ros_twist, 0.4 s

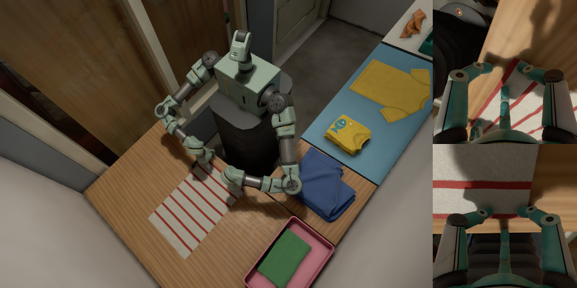R 387 -11 798, -14 0 -99, -50 -86 7, 50, tips 0 -33 147, 28 16 147, -29 17 147. L 386 225 798, -14 0 -99, 50 86 -7, 50, tips 0 33 146, 28 -16 147, -29 -16 146. Base. Camera 647 613 2204, -23 -42 -88, -68 72 -16

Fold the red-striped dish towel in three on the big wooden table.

right_twist: {linear: {x: -0.003, y: -0.001, z: -0.007}, angular: {x: 0.00, y: 0.00, z: 0.00}}
right_gripper: {position: 0.050}
right_thumb: {thumb_x: 0.000, thumb_y: 0.002, thumb_z: -0.001}
right_index: {index_x: 0.000, index_y: 0.000, index_z: 0.000}
right_middle: {middle_x: 0.000, middle_y: 0.000, middle_z: 0.000}
left_twist: {linear: {x: -0.002, y: -0.001, z: -0.010}, angular: {x: 0.00, y: 0.00, z: 0.00}}
left_gripper: {position: 0.051}
left_thumb: {thumb_x: 0.000, thumb_y: 0.000, thumb_z: 0.000}
left_index: {index_x: 0.000, index_y: 0.000, index_z: 0.000}
left_middle: {middle_x: 0.000, middle_y: 0.000, middle_z: 0.000}
cmd_vel: {linear: {x: 0.000, y: 0.000}, angular: {z: 0.000}}
